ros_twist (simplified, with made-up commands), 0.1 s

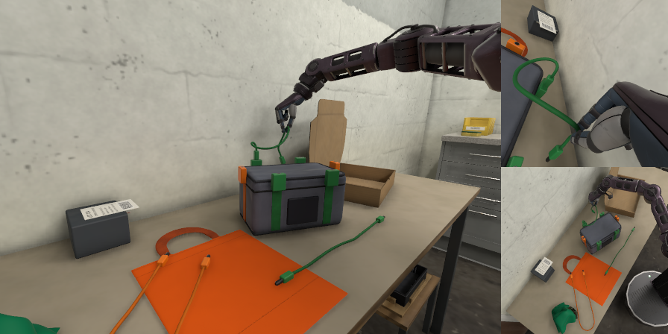R 252 -695 254, -1 -2 -100, 97 -25 -1, 0, tips 12 31 105, 14 44 106, 5 38 53, -9 36 47, -18 35 43. Base. Camera 510 89 314, -18 -96 -22, -98 18 1

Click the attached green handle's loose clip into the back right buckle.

twist: {linear: {x: 0.005, y: -0.002, z: -0.003}, angular: {x: 0.00, y: 0.00, z: 0.00}}
gripper: {position: 0.000}
thumb: {thumb_x: 0.000, thumb_y: 0.000, thumb_z: 0.000}
index: {index_x: 0.000, index_y: 0.000, index_z: 0.000}
middle: {middle_x: 0.000, middle_y: 0.000, middle_z: 0.000}
ring: {ring_x: 0.000, ring_y: 0.000, ring_z: 0.000}
little: {little_x: 0.000, little_y: 0.000, little_z: 0.000}
cmd_vel: {linear: {x: 0.000, y: 0.000}, angular: {z: 0.00}}
